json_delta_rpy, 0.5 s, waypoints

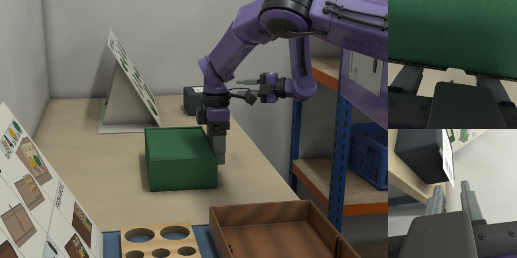R 320 -616 85, 90 -43 -8, 6 -7 100, 27. L 446 -85 42, 0 0 -100, 9 -100 0, 76. Base. Camera 546 1136 484, -4 -95 -30, -100 4 0

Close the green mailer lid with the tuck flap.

{"right": {"position": {"x": -6.4, "y": 2.8, "z": -8.4}, "rotation": {"roll": -3.8, "pitch": -3.3, "yaw": 0.6}}, "left": {"position": {"x": 51.8, "y": 7.1, "z": 29.3}, "rotation": {"roll": -0.1, "pitch": -0.3, "yaw": -0.7}}}
